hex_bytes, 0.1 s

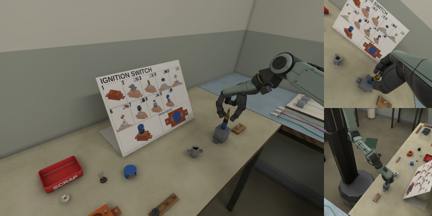R 294 381 596, 1 100 -3, -71 2 70, 23, tips 19 35 149, 31 77 150, 8 77 150, -14 48 80. Base. Camera 508, 4 52 85, 100 -7 0

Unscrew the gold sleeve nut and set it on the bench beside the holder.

8058057FF804806953CC3800800800800800800800800800800800800800800800
